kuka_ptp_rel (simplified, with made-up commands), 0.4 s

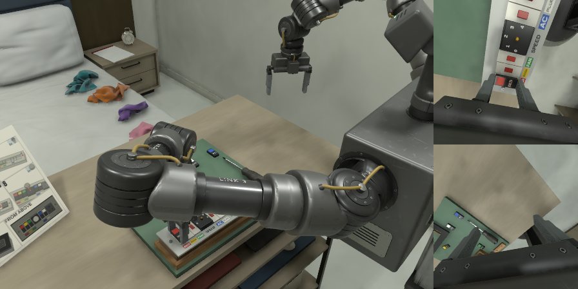R joints 137 19 -130 105 -58 37 -151, 510 -189 251, 0 0 -100, -62 -78 0, 110. L joints 115 55 -124 125 -72 5 63, 420 369 82, 0 0 -100, -100 7 0, 43. Torso joints 686. Base. Camera -124 779 848, 57 -58 -59, -71 -70 0

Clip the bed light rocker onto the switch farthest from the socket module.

R: PTP_REL {A1 -0.11, A2 -0.20, A3 -0.05, A4 -0.35, A5 -0.02, A6 0.15, A7 -0.14}
L: PTP_REL {A1 -0.60, A2 -0.07, A3 -0.02, A4 -0.47, A5 0.25, A6 -0.32, A7 -0.37}
L: GRIP(33.2)
